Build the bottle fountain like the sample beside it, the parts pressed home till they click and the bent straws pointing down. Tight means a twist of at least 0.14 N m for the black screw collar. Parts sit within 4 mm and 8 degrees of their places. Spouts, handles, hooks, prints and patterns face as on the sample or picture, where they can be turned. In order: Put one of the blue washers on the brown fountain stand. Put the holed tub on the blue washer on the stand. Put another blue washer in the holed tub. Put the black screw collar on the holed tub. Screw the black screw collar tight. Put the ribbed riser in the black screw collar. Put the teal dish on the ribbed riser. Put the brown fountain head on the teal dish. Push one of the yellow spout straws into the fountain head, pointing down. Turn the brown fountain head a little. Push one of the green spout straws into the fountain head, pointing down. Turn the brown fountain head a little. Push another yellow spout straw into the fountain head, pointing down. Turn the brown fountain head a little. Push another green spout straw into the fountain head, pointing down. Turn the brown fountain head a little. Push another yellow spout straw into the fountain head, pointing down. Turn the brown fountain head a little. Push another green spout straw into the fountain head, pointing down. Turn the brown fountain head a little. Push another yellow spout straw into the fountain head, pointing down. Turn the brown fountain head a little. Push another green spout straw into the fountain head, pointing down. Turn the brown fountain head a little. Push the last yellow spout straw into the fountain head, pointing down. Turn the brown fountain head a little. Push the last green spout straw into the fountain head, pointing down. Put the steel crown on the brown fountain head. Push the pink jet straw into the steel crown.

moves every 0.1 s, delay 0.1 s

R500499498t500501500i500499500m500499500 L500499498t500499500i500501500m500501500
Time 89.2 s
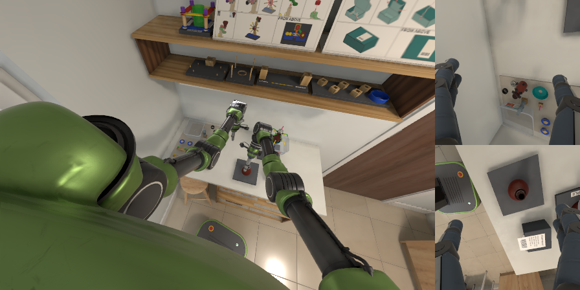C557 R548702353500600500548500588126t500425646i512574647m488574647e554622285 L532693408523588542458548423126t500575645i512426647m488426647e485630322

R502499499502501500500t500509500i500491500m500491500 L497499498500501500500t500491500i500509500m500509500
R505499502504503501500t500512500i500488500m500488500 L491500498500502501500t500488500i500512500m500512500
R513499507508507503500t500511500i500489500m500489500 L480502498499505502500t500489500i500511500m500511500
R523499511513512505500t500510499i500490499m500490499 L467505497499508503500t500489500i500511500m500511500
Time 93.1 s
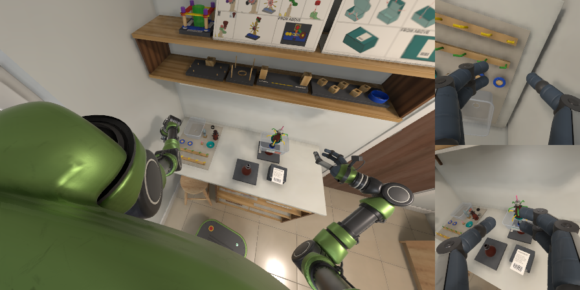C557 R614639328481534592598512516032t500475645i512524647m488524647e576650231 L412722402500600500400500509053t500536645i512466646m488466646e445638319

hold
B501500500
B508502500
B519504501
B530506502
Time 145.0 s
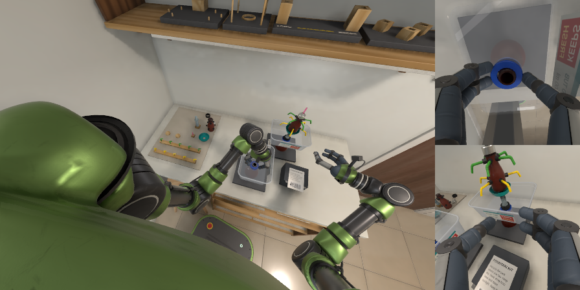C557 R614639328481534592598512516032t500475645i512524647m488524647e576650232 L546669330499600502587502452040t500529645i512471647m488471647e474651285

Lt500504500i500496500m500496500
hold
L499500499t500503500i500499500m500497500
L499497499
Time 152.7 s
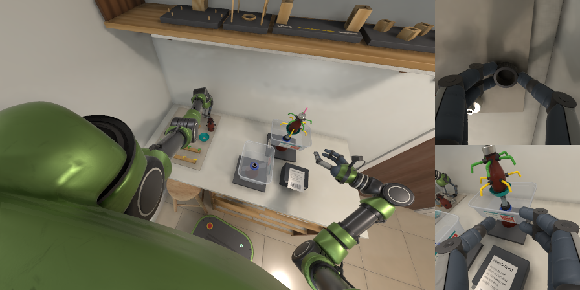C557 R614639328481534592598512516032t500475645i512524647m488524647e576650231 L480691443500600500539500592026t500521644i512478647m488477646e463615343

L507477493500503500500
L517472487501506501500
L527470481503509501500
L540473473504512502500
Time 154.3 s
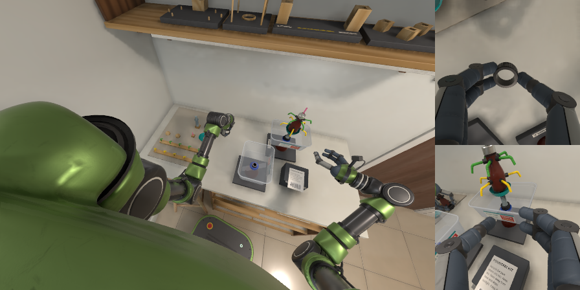C557 R614639328481534592598512516032t500475645i512524647m488524647e576650231 L514680391509597521571479568026t500521644i512478647m488477646e465651293

L503504469502504498500
L501502483
hold
hold
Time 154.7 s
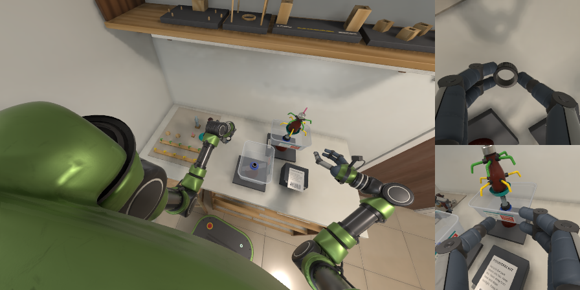C557 R614639328481534592598512516032t500475645i512524647m488524647e576650232 L515681382512597523573476564026t500521644i512478647m488477646e461654282

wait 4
L499500500
hold
hold
hold
R499498499
R499495499e500496501 L500495500t500484495i500517494m500516495e500496501
R499490499e500490501 L500490500e500491501
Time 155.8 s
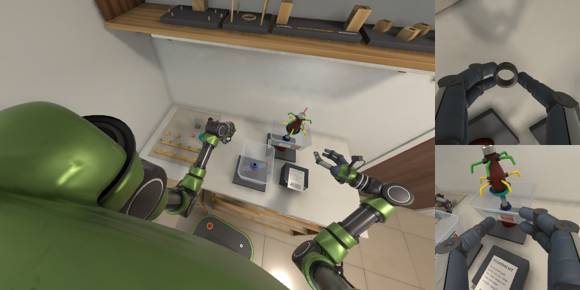C557 R614639328481534592598512516032t500475645i512524647m488524647e576650232 L515681381512597522573476564026t500521644i512478647m488477646e461654281

R499484500e500484501 L500484499e500484501
R499479500e500478501 L499479499e500478500
R499473499e501474501 L499474499e500474500
R499468499e501472501 L499468499e501472501
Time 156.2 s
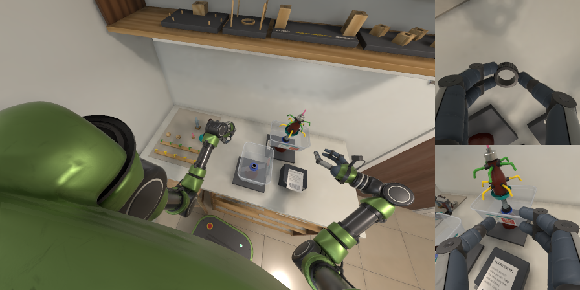C557 R614639328481534592598512516032t500475645i512524647m488524647e576650231 L515681381512597522573476564026t500522645i512479646m488478646e461654281

R499465499e502471502 L499465499e501472502
R499467499e502471502 L499466500e501472502
R499470499e501472501 L500469500e501472502
R499471499e501472501 L500471500e501472501
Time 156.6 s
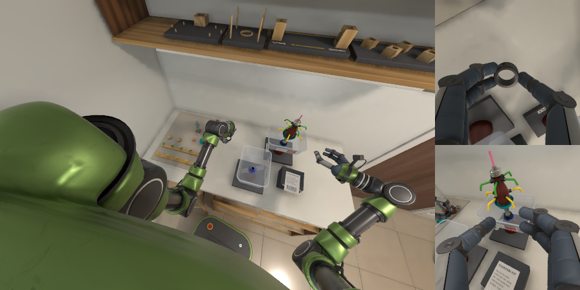C557 R614638328481534592598512516032t500475645i512524647m488524647e576650232 L515680381512597522573476564026t500522645i512479646m488478646e461654282

R500471499e501472501 L500471499e500472501
R500472499e501472501 L499472499e500472500
R500472499e501472501 L499472499e500472500
R499473499e500472501 L499473499e500472500
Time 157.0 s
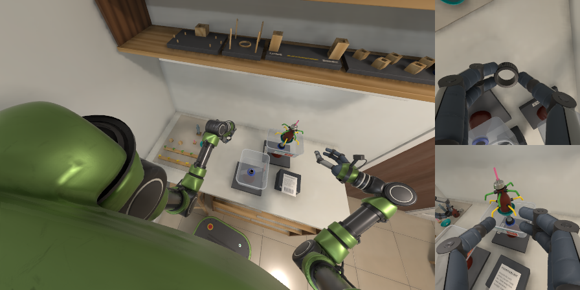C557 R614637328481534592598512516032t500475645i512524647m488524647e576650232 L515679381512597522573476564026t500522645i512479646m488478646e461654282

R499471500e500472501 L499472500e500472501
R499472500e500472501 L499472500e500472501
R499471499e501472501 L499471500e501472501
R499472499e500472500 L499472499e500472501
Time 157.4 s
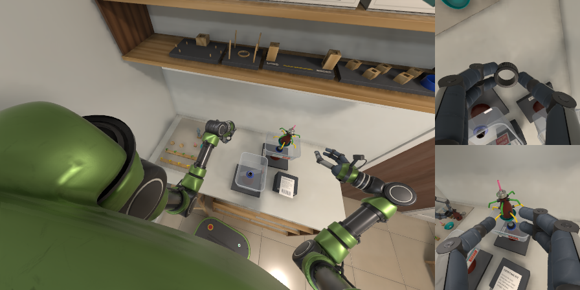C557 R614637328481534592598512516032t500475645i512524647m488524647e576650232 L515679381512597522573476564026t500522645i512479646m488478646e461654282

R499471499e500472500 L500471499e500472500
R499471499e500472501 L500471499e500472500
R499471499e501472501 L500471499e501472501
R499472499e501472501 L499472499e500472501
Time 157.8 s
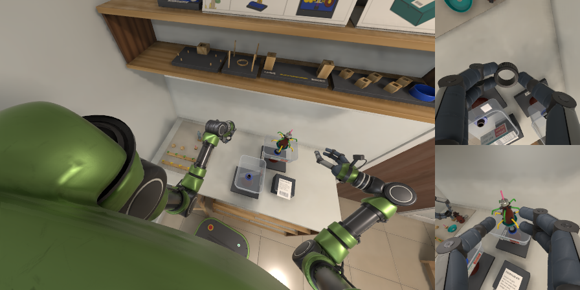C557 R614637328481534592598512516032t500475645i512524647m488524647e576650232 L515679381512597522573476564026t500522645i512479646m488478646e461654282

R499473499e500472501 L499473499e500472500
R499472499e500472501 L499472499e500472500
R499472499e500472501 L499473499e500472501
R499471499e501472501 L499471499e501472501
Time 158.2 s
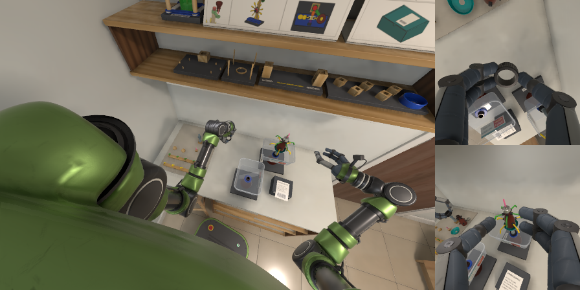C557 R614638328481534592598512516032t500475645i512524647m488524647e576650232 L515680381512597522573476564026t500522645i512479646m488478646e461654281

R499472499e501472501 L499472499e501472501
R499473499e500472501 L499473500e500472501
R499476499e500472500 L499476500e500472500
R499481499e499475500 L499481499e500475499
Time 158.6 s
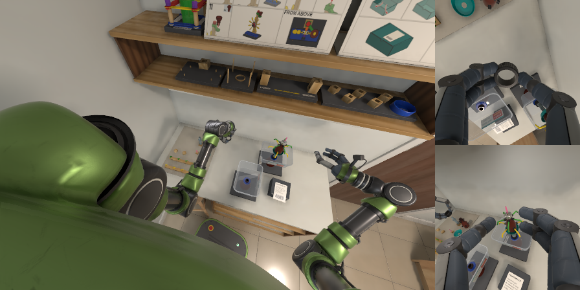C557 R614638328481534592598512516032t500475645i512524647m488524647e576650232 L515680381512597522573476564026t500522645i512479646m488478646e461654281

R499486499e500482500 L499486499e500482499
hold
hold
hold
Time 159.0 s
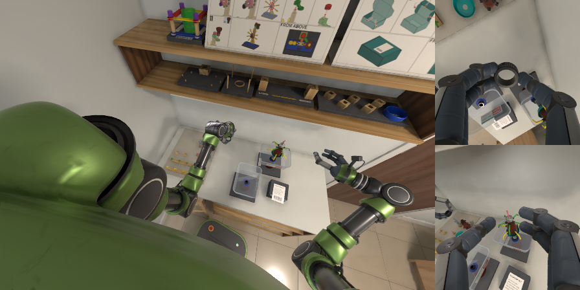C557 R614640328481534592598512516032t500475645i512524647m488524647e576650231 L515681381512597523573476564026t500522645i512479646m488478646e461654281

L500499499
L502501495500501501500
L505505490500503501500
L512512481499506502500
L518519472497509503500
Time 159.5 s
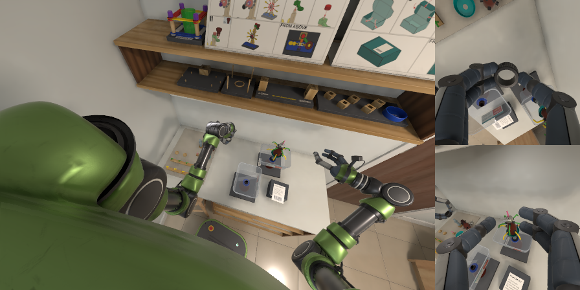C557 R614639328481534592598512516032t500475645i512524647m488524647e576650231 L515682380512597522574476563026t500522645i512479646m488478646e461654280

L524526463496512504500
L528530456495514505500
L531533453495515505500
L532534452495516505500
